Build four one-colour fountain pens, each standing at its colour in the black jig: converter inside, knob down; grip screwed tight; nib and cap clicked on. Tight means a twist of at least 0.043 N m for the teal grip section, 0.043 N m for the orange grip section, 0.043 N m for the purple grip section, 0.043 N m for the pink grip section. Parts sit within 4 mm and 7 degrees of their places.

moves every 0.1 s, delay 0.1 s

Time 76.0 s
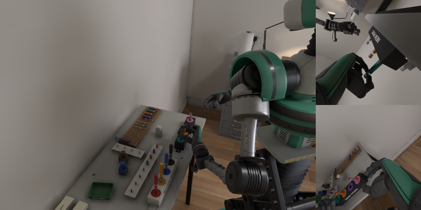C532 R569684540429529436448540576025t515527624i524567625m506568625r490540567l479539560e679648496 L526681488423472557441497419002t518466606i519443608m506455562r490457555l478458551e563640374

L500501500
hold
hold
hold
L500503500
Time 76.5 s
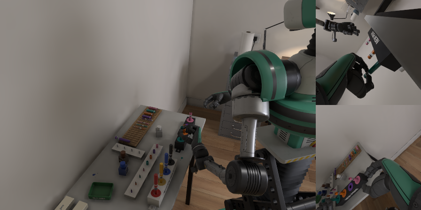C532 R569684540429529436448540576025t515527624i524567625m506568625r490540567l479539560e679648496 L526681488423472557441497419002t518466606i519443608m506455562r490457555l478458551e563640374

L500507500
L500512500
L500515500500500499500
L500514500
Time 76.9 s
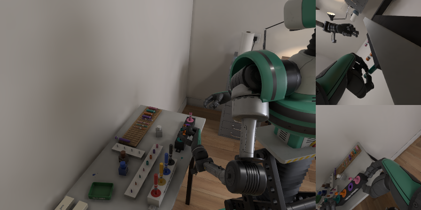C532 R569684540429529436448540576025t515527624i524567625m506568625r490540567l479539560e679648496 L526685488423472557441497419002t518466606i519443608m506455562r490457555l478458551e563641375

L500509499
L499504500
L499501500
hold
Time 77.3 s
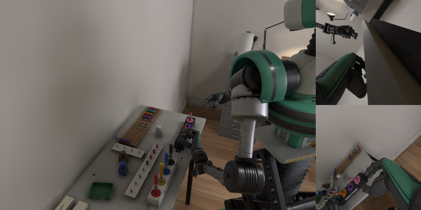C532 R569684540429529436448540576025t515527624i524567625m506568625r490540567l479539560e679648496 L526688488423472557441498419002t518466606i519443608m506455562r490457555l478458551e563643377

hold
Lt500493497i501508496
Lt500498499i500503499
Lt500501500i500499500
Lt500502500
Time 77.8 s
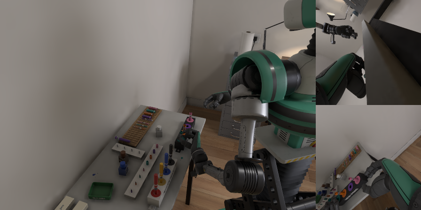C532 R569684540429529436448540576025t515527624i524567625m506568625r490540567l479539560e679648496 L526688488423473557441498419002t518466606i518443608m506455562r490457555l478458551e563643377

Lt500502500i500499499
Lt500503500i500498499
Lt500506501i499493499m500501502r500501501l500501501
Lt500506501i499492500m500501506r500501502
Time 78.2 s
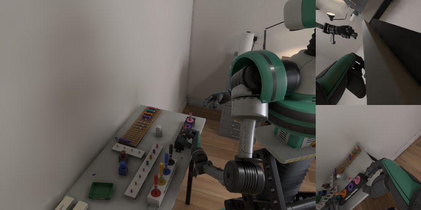C532 R569684540429529436448540576025t515527624i524567625m506568625r490540567l479539560e679648496 L526688488423473557441498419006t518468606i518441608m506455562r490457555l478458551e563643377

Lt500503500i499495500r500502506l501502505
Lt500500499m500500506r500501504l501501504
Lm500500506r500502507l501502504
Lt500499500r500501505l501501503
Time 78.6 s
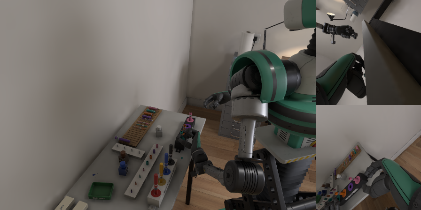C532 R569684540429529436448540576025t515527624i524567625m506568625r490540567l479539560e679648496 L526688488423473557441498419014t518473606i517434607m506456569r490459560l478460555e563643377

L500499500m500501503
L500496500m500500502r500500502l500500502
L500492500500500499500m500500501
L498482501499500498500l500500501
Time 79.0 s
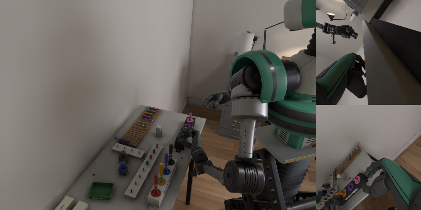C532 R569684540429529436448540576025t515527624i524567625m506568625r490540567l479539560e679648496 L526688488423473557441498419013t518473606i517434607m506457574r490460565l479461558e563643377

L494472502498499495500l500499501e498486486
L485463504495498489500
L475458507491498483500
L467460509489497478500
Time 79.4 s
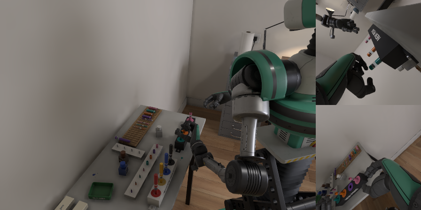C532 R569683540429529436448540576025t515527624i524567625m506568625r490540567l479539560e679648496 L522678489420481557442499418013t518472606i517434607m506456574r490460566l478461559e562638372

L462465510488497476500
L457475510487497475500
L454484509487497475500
L450495508487497475500
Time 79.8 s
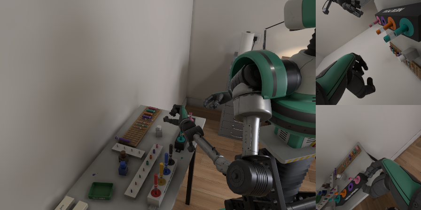C532 R569683540429529436448540576025t515527624i524567625m506568625r490540567l479539560e679648496 L507665493417518554446502416013t518472606i517434607m506456574r490460566l478461559e562636370

L448503507487496475500e458516529
L445511506487496475500e449508530
L444518504487496475500e443498530
L444524503487497476500e442489531
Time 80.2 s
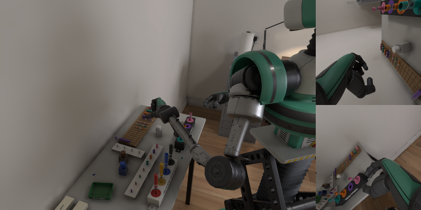C532 R569684540429529436448540576025t515527624i524567625m506568625r490540567l479539560e679649496 L486667496428555543451504413013t518472606i517434607m506456574r490460566l478461559e547642382

L444529501488497477500
L446534499488497478500
L449538496489496479500
L454539492490496482500
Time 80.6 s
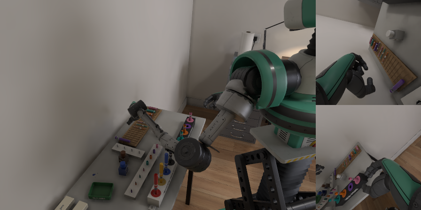C532 R569684540429529436449540576025t515527624i524567625m506568625r490540567l479539560e679648496 L464680497450582527456503410013t518472606i517434607m506456574r490460566l478461559e525636397

L460538489491497485500
L471530489494498489500
L482520491496499493500
L492511495
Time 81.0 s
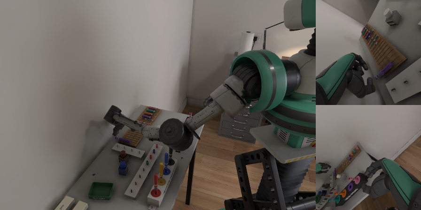C532 R569684540429529436449540576025t515527624i524567625m506568625r490540567l479539560e679648496 L448695494469594514460501408013t518472606i517434607m506456574r490460566l478461559e514632416

L498503498499499499500
hold
hold
L500503501
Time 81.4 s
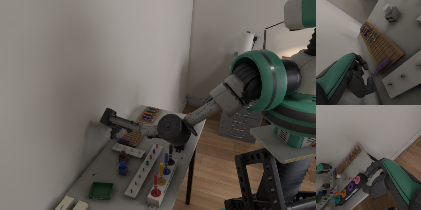C532 R569684540429529436448540576025t515527624i524567625m506568625r490540567l479539560e679648496 L446697493472595512461500408013t518472606i517434607m506456574r490460566l478461559e513632420

L499506503
L500511507
L500515509
L500517507
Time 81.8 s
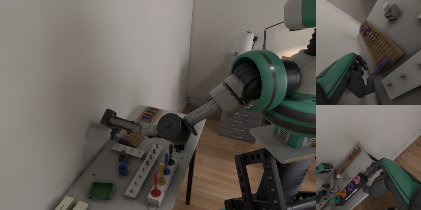C532 R569684540429529436448540576025t515527624i524567625m506568625r490540567l479539560e679648496 L446700494472595512461500408013t518472606i517434607m506456574r490460566l478461559e513632422

L499516505
L500514503
L500512501
L500511499
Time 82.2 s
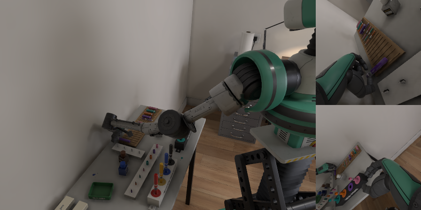C532 R569684540429529436448540576025t515527624i524567625m506568625r490540567l479539560e679648496 L446707497472595512461500408013t518472606i517434607m506456574r490460566l478461559e514633429

L500509499
L500506500
L500504500
Li500500501
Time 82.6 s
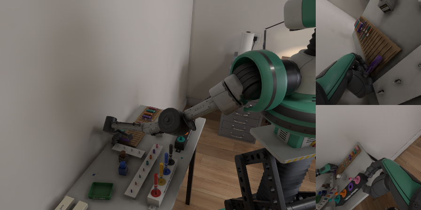C532 R569683540429529436448540576025t515527624i524567625m506568625r490540567l479539560e679648496 L446710497472595513461501408012t518472606i517434607m506456574r490460566l478461559e514633432

hold
hold
L500500500
L500497499i500499502
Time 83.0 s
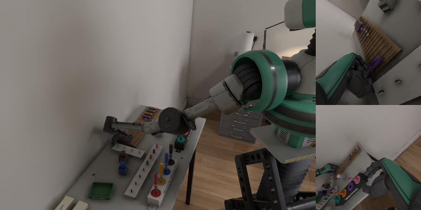C532 R569683540429529436448540576025t515527624i524567625m506568625r490540567l479539560e679648496 L446710497472595513461501408012t517472606i518434607m506456574r490460566l478461559e514633433

L500495500
L500493500
L500495500i500500499
hold
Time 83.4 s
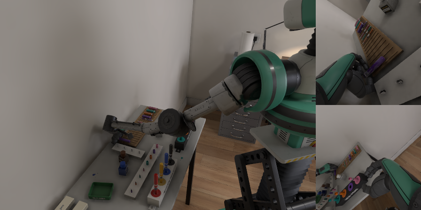C532 R569684540429529436448540576025t515527624i524567625m506568625r490540567l479539560e679648496 L446709497472595512461500408013t517472606i518433609m506456574r490460566l478461559e514633431

hold
hold
Lt500495500i500505500
hold
Li500505500
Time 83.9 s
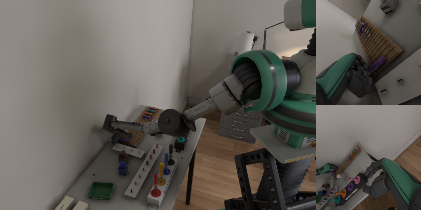C532 R569684540429529436448540576025t515527624i524567625m506568625r490540567l479539560e679648496 L446708497472595512461500408009t517470606i518436608m506456574r490460566l478461559e514633430

Lt500498500i501505500
Li501505500
Lt500499500i501505500
Lt500502500i500501500
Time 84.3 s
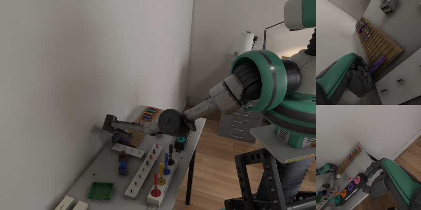C532 R569684540429529436448540576025t515527624i524567625m506568625r490540567l479539560e679648496 L446708497472595512461500408004t517467607i519441608m506456574r490460566l478461559e514633430

Lt500497498i500503498m500500499r500500499l501500499
Lt501492495i501507495m500500497r500500497l501500497
Lt501489495i502509495
Lt501491496m500500497r500500497
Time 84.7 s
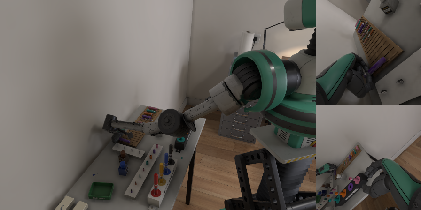C532 R569684540429529436448540576025t515527624i524567625m506568625r490540567l479539560e679648496 L446708497472595512461500408002t518466605i519443607m506456572r490460564l479461557e514633430

Lt501491496i502510495m500500497r500500497l500500498
Lt501490496m500500497l500500498
Lm500500497r500500497l500499498
Lm500500497r500500497l501499498
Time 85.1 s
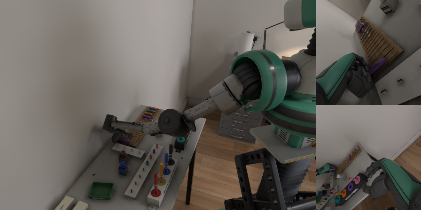C532 R569684540429529436448540576025t515527624i524567625m506568625r490540567l479539560e679648496 L446708497472595512461500408001t517465605i520443607m506456568r490460561l479460555e514633430

hold
L500499500t502491496m500500497r500499498l500499498
hold
L500496500
L500491500m500499498r499499499l500499499
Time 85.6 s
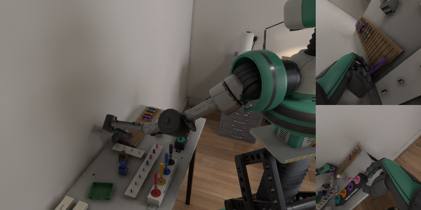C532 R569684540429529436448540576025t515527624i524567625m506568625r490540567l479539560e679648496 L446708497472595512461500408001t518465606i520443607m506456565r490459558l479459552e514633430

L502483500500500502500
L505476500501500503500
L512471501504501507500r500499499l500500499
L521467503507502512500
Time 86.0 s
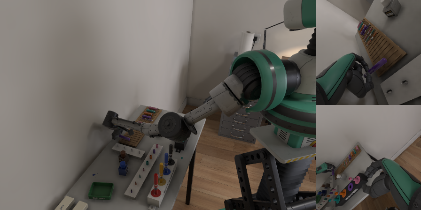C532 R569684540429529436448540576025t515527624i524567625m506568625r490540567l479539560e679648496 L447702497469594513461500408001t518465606i520443607m506455563r490459557l478458551e514634424

L533467505509503517500
L542467508510503520500
L549468509511503521500
L554471510512503521500
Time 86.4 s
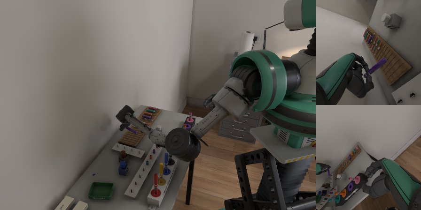C532 R569684540429529436448540576025t515527624i524567625m506568625r490540567l479539560e679648496 L458688499451583525458502409001t518465606i520443607m506455563r490458556l478458551e521636402

L556476510512503521500e547520472
L557480511512503521500e554524481
L558483512512503521500
L559486513511502521500
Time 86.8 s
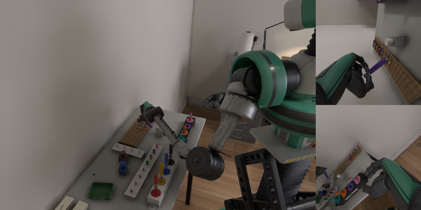C532 R569684540429529436448540576025t515527624i524567625m506568625r490540567l479539560e679649496 L480677503431560540453504412001t518465606i520443607m506455563r490458556l478458551e539643389

L560489513511502521500
L560492513511503522500
L559495512512503523500
L557499512512503523500
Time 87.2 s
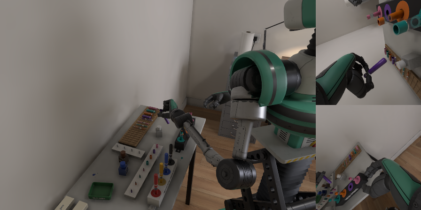C532 R569683540429529436448540576025t515527624i524567625m506568625r490540567l479539560e679648496 L504671508419530550449504414001t518465606i520443607m506455563r490458556l478458551e563650386

L554503512512503523500
L548506511512504523500e513502504
L541508510511504522500e503504507
L530510507510503518500e497506510
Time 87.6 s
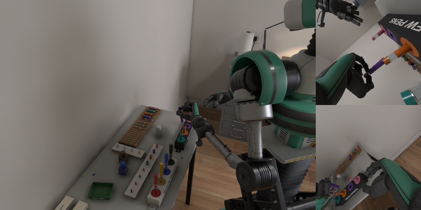C532 R569683540429529436448540576025t515527624i524567625m506568625r490540567l479539560e679648496 L527670512417493556444502417001t518465606i520443607m506455563r490458556l478458551e577650386

L521510505508502514500e496506510
L511508503505501508500
L504504501502501504500
hold
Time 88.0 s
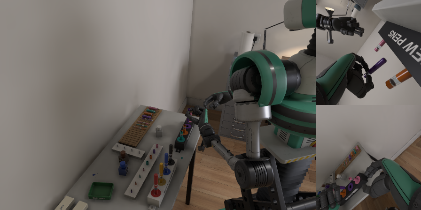C532 R569684540429529436448540576025t515527624i524567625m506568625r490540567l479539560e679649496 L537673514423470556442500419001t518465606i520443607m506455563r490458556l478458551e576652390

hold
hold
L500500500
L500501500
L499502500501500499500
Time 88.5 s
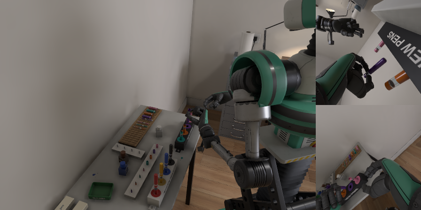C532 R569684540429529436448540576025t515527624i524567625m506568625r490540567l479539560e679649496 L537673514423469556441500419001t518465606i520443607m506455563r490458556l478458551e576653390

L499505501502500498500
L498509501502500498500
L498511501503500498500
L498511501503500498500t503491496i501511494r500499500
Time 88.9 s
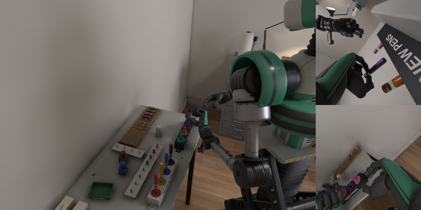C532 R569684540429529436448540576025t515527624i524567625m506568625r490540567l479539560e679649496 L537675514423469555441503419001t518465606i520443607m506455563r490458556l478458551e575653392

L499511501e493503505
L500510500e491501503
L500507500e491501502
L500504500e493500501
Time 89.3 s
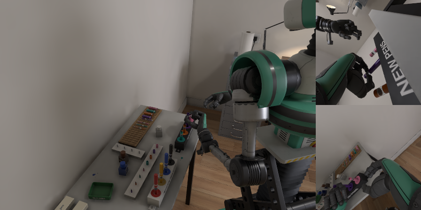C532 R569684540429529436448540576025t515527624i524567625m506568625r490540567l479539560e679648496 L536680514422469555441506419002t520466606i519443607m506455563r490457556l478458551e573654394

L500505499e495501500
Le498500500
hold
hold
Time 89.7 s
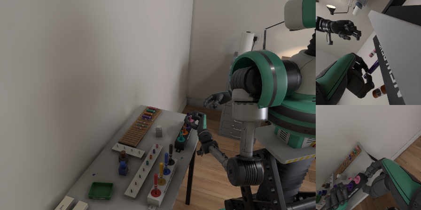C532 R569683540429529436448540576025t515527624i524567625m506568625r490540567l479539560e679649496 L536680514422469554441506419002t519466606i518443608m506455563r490457556l478458551e571655394

hold
L500501500
L500498500e495499497
L500493500e491498495
L500487500e490497494
